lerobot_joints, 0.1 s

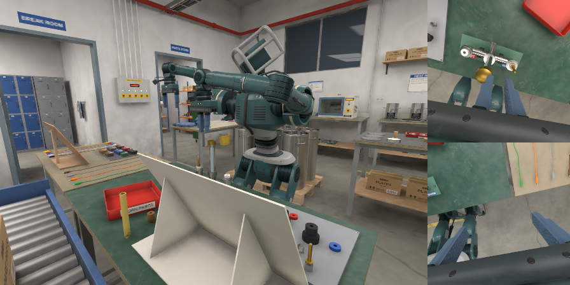R joints 24 131 -12 111 130 -92 9, 285 -437 363, 0 0 -100, 0 -100 0, 110. L joints 102 10 -81 91 -78 100 -93, 407 -27 273, 0 -1 -100, 8 -100 1, 20. Torso joints 373. Base. Camera 984 591 395, -70 -68 -20, -70 72 -2
{"right_j1.pos": 24.0, "right_j2.pos": 130.6, "right_j3.pos": -11.6, "right_j4.pos": 111.0, "right_j5.pos": 130.5, "right_j6.pos": -91.7, "right_j7.pos": 8.6, "right_grip.pos": 100, "left_j1.pos": 101.5, "left_j2.pos": 10.3, "left_j3.pos": -81.4, "left_j4.pos": 91.4, "left_j5.pos": -78.1, "left_j6.pos": 99.6, "left_j7.pos": -92.6, "left_grip.pos": 18, "t1.pos": 372.7, "forward.pos": 0.0, "left.pos": 0.0, "turn_left.pos": 0.0}

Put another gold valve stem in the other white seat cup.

{"right_j1.pos": 24.0, "right_j2.pos": 130.6, "right_j3.pos": -11.6, "right_j4.pos": 111.0, "right_j5.pos": 130.4, "right_j6.pos": -91.7, "right_j7.pos": 8.7, "right_grip.pos": 100, "left_j1.pos": 101.6, "left_j2.pos": 19.3, "left_j3.pos": -83.9, "left_j4.pos": 96.1, "left_j5.pos": -77.6, "left_j6.pos": 98.3, "left_j7.pos": -95.8, "left_grip.pos": 18, "t1.pos": 372.5, "forward.pos": -0.1, "left.pos": 0.1, "turn_left.pos": 0.0}
